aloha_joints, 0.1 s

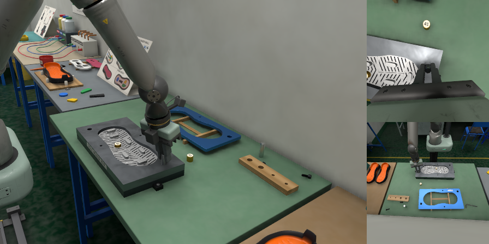R joints 36 31 12 120 4 21 -45, 476 -178 69, 20 5 -98, 25 -97 0, 15. Torso joints 520. Base. Camera 47 -823 538, 55 72 -42, 80 -59 4
[0.635, 0.533, 0.217, 2.097, 0.076, 0.362, -0.782, 0.13, 0.520, 0.000, 0.000, 0.000]

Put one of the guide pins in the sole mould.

[0.634, 0.534, 0.216, 2.100, 0.075, 0.349, -0.782, 0.27, 0.520, 0.000, 0.000, 0.000]
